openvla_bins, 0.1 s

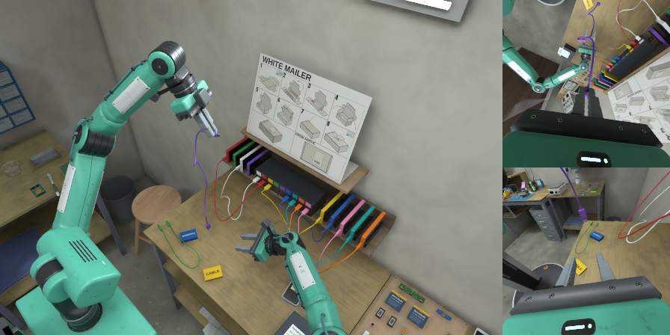R -34 269 1238, -80 8 59, 40 -66 63, 40. L -107 -98 923, 44 75 49, 37 -65 66, 7. Base. Camera 1256, -1 -72 -69

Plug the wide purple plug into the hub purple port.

113 119 130 134 130 127 92 128 128 128 128 127 127 0 128 128 128
